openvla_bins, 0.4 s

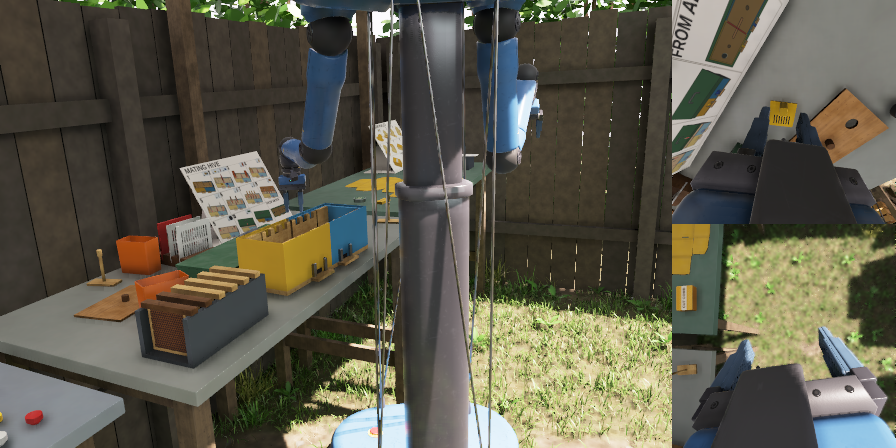R 630 -307 1844, 19 68 70, 96 1 -27, 94. L -153 -57 1990, 6 97 25, 100 -5 -2, 40. Base. Camera 505, -6 -97 -25

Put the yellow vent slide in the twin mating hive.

128 128 128 128 128 128 255 129 137 128 128 125 127 108 128 128 128
